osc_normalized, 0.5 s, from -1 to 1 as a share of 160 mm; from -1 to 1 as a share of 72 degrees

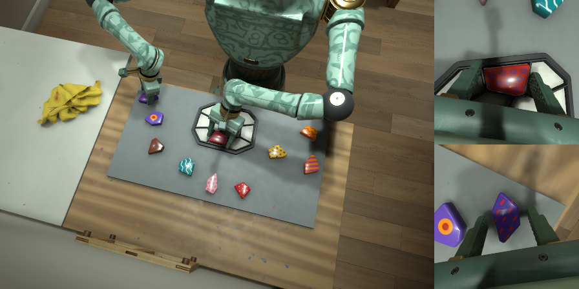R 394 -343 47, 19 -23 -96, -78 -63 0, 58. L 493 -31 56, 47 -15 -87, -31 -95 0, 70. Base. Camera 849 97 1097, -30 -12 -95, -28 96 -3

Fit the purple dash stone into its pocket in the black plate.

[0.005, -0.002, -0.020, 0.000, 0.000, 0.000, 0.42, 0.004, 0.002, -0.006, 0.000, 0.000, -0.003, -0.26, 0.000, 0.000, 0.000]
